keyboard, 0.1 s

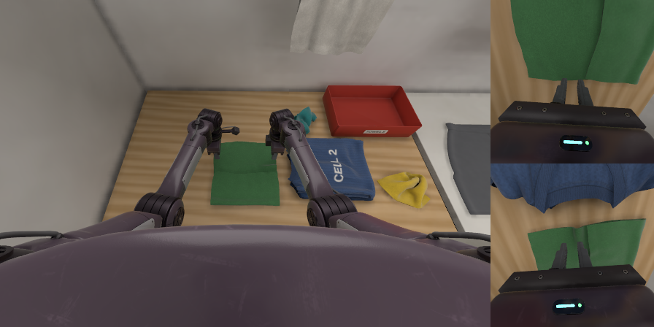R 126 731 431, 0 100 -7, -1 -7 -100, 20. L -122 731 432, 0 100 -8, -1 -8 -100, 20. Base. Head 0 62. Camera 817, 0 88 47, 100 0 0

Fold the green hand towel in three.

B 11 0 -0.1
